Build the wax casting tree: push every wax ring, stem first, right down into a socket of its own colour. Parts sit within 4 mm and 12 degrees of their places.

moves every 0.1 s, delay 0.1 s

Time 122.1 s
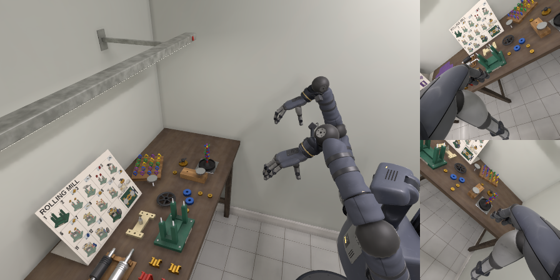C533 R598647514500600500401500517096t515488623i521606624m504606625r487607622l472604602e665663522 L569652423500600500599500484096t515512623i521394624m504394625r487393622l472396602e608637346

hold
R500499500 L500499500
R500496500e500497500 L500496500e500497500
R500493500e500493500 L500493500e500493500
R501490499e501490501 L500490500e500489499
R501487499e501487501 L500487499e500487499
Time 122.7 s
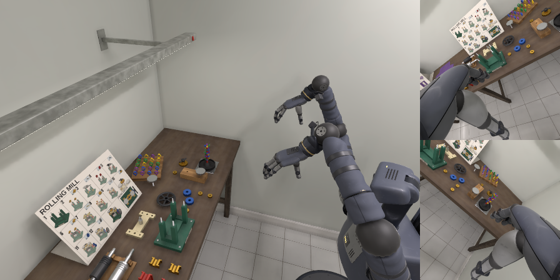C533 R598645514500600500401500517096t515488623i521606624m504606625r487607622l472604602e665662522 L569650423500600500599500484096t515512623i521394624m504394625r487393622l472396602e608635346

R500484500e500484500 L501484499e500484499
R500481500e500481500 L500481500e500481500
R500478500e499479500 L500478500e500479501
R500475500e499477498 L500475500e501479502
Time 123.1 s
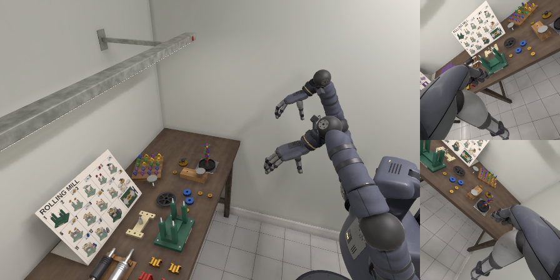C533 R598638514500600500401500517096t515488623i521606624m504606625r487607622l472604602e665655522 L569643423500600500599500484096t515512623i521394624m504394625r487393622l472396602e608628346

R500474500e498476497 L500474500e501479503
R500478499e500478499 L500478500e500479501
R500479499e500479500 L500480499e500479499
R500480500e500480500 L500480499e500479499
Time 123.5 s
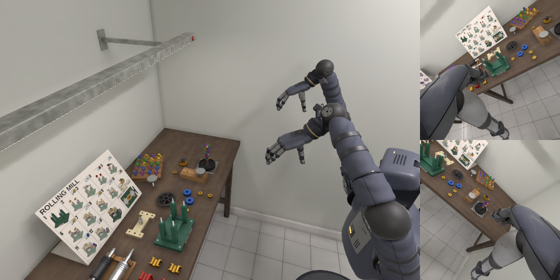C533 R598627514500600500401500517096t515488623i521606624m504606625r487607622l472604602e665645521 L569633423500600500599500483096t515512623i521394624m504394625r487393622l472396602e609619347

R500480500e500480500 L500479500e500480500
R500479500e500480500 L500479500e500480500
R500478500e500479500 L500479500e500479500
R500478499e500478500 L501479500e500479500
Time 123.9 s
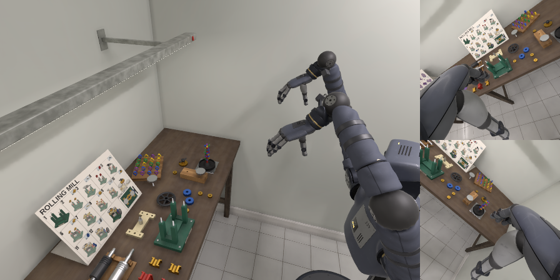C533 R598618514500600500401500517096t515488623i521606624m504606625r487607622l472604602e665636521 L569624423500600500599500484096t515512623i521394624m504394625r487393622l472396602e609610347

R500480499e500480500 L501480499e500479499
R500481499e501481501 L500481499e500480499
R500480500e500480500 L500479500e500480500
R500479500e500479500 L500479500e500480501
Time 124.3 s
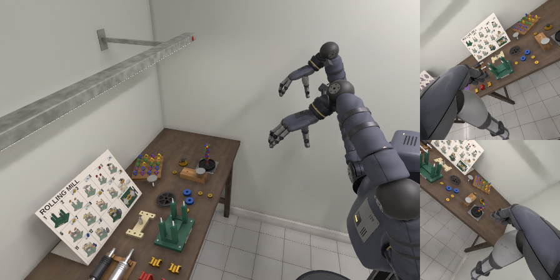C533 R598609513500600500401500517096t515488623i521606624m504606625r487607622l472604602e665627521 L569615423500600500599500484096t515512623i521394624m504394625r487393622l472396602e609601347

R500480500e500480500 L500480500e500480500
R500480500e500481501 L500481500e500480499
R500480500e500480501 L500481500e500479499
R500479500e500479500 L500478499e500479500
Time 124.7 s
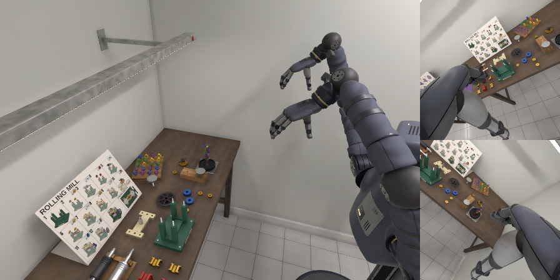C533 R598600514500600500401500517096t515488623i521606624m504606625r487607622l472604602e665618521 L569606423500600500599500484096t515512623i521394624m504394625r487393622l472396602e609592347

R501479500e500479500 L500478499e500480500
R501480499e500480500 L500480500e500480500
R500480499e501480500 L500481500e500480500
R500480500e500480500 L500481500e500480500
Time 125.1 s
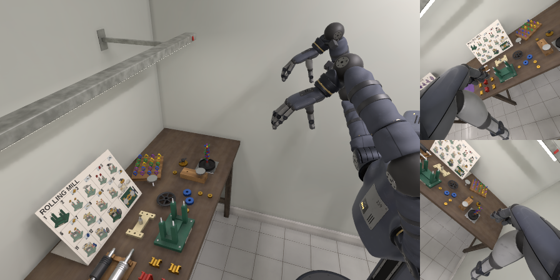C533 R599591514500600500401500517096t515488623i521606624m504606625r487607622l472604602e665609521 L569597423500600500599500484096t515512623i521394624m504394625r487393622l472396602e609583347

R500479500e499479500 L500479500e500480500
R500479500e500480500 L500479500e500479500
R500479499e500479500 L500479500e500479500
R500480499e501480500 L500480499e500479499
